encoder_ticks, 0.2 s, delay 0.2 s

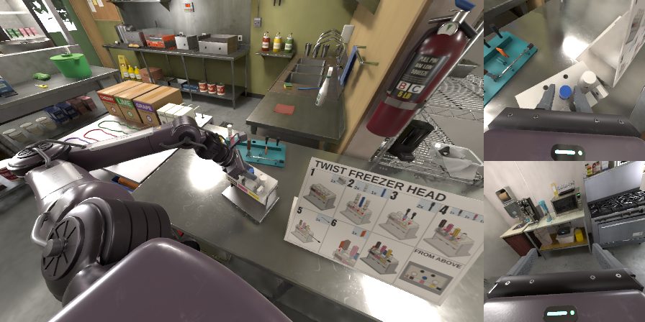R joints 159 7 52 133 77 -14 -13, 111 -655 452, 49 -83 -26, -87 -43 -24, 110. L joints 123 103 -125 130 -51 0 -99, 449 289 161, 54 -40 -74, -58 -81 1, 36. Torso joints 787. Base. Head 40 44. Camera 116 54 612, 55 47 -69, 65 -76 0
3858,2127,2642,3559,2927,1887,1899,110,3450,3216,629,3523,1468,2044,924,36,787,0,0,2048,2506,2547

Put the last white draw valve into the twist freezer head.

3858,2127,2642,3560,2927,1887,1898,110,3464,3270,710,3545,1374,2089,925,36,787,0,0,2048,2504,2547
